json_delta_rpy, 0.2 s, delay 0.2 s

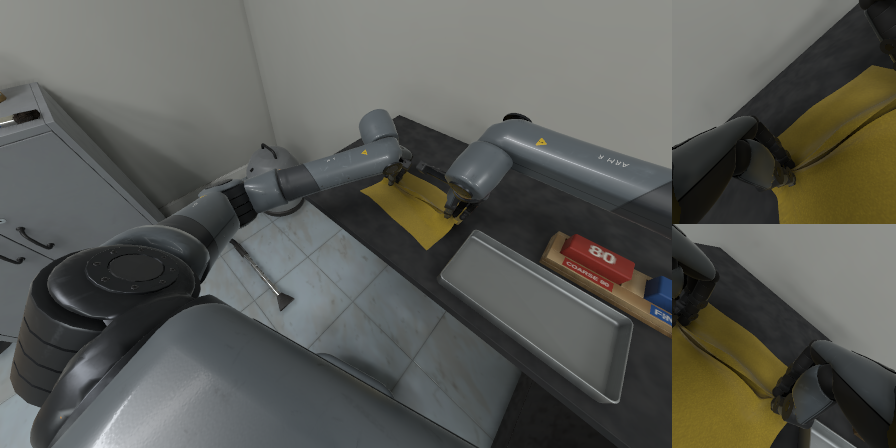R 587 -69 46, 2 -1 -100, 94 -35 2, 0, tips 17 30 123, 23 45 123, 6 45 124, -13 47 121. L 668 102 20, 2 1 -100, -94 35 -1, 0, tips 15 -34 126, 24 -50 124, 6 -49 125, -13 -48 121. Base. Camera 117 33 479, 55 27 -79, 44 -90 0

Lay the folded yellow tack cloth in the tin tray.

{"left": {"position": {"x": 2.7, "y": 5.9, "z": 10.7}}}
